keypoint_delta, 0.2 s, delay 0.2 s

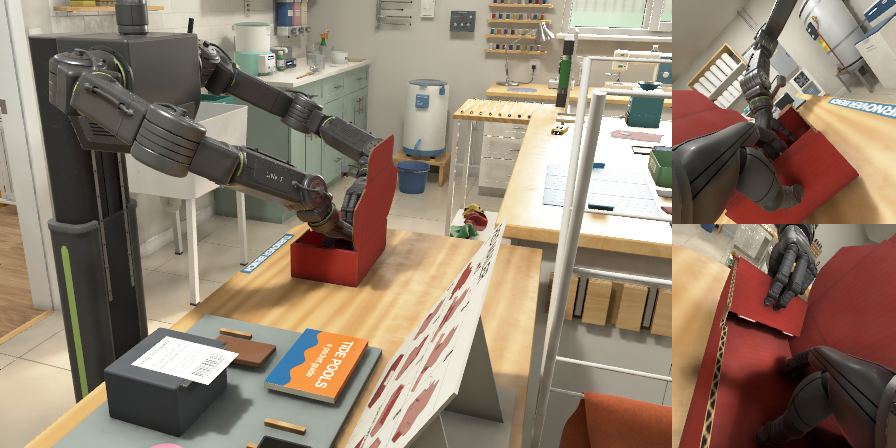R 22 521 1183, 1 100 0, 84 -1 55, 69, tips 12 -1 105, 20 81 105, 5 81 105, -8 34 56, -18 33 50. L 42 481 1318, -14 91 -38, 31 41 86, 34, tips 13 -16 104, 20 -63 105, 5 -63 105, -9 -35 50, -18 -34 48. Base. Camera 535, 1 34 94, 100 -2 0

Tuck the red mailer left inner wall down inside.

R501516500491499498498502503t500506501i500500500m501511500r500500500l499500499 L499518494499503505496498495t500503500i500496500m500496500r500500501l500500500
